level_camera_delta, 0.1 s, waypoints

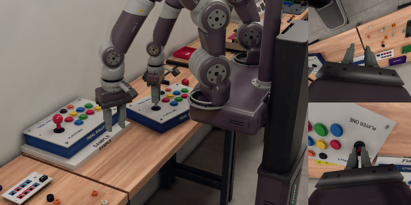R 2 790 1624, 0 100 0, -26 0 -97, 14. L -121 644 1149, 0 100 0, -87 0 -50, 32. Base. Camera 893, 0 44 90, 100 1 0

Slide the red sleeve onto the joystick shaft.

R501509499500500500486 L500500500501501500500 B500500500
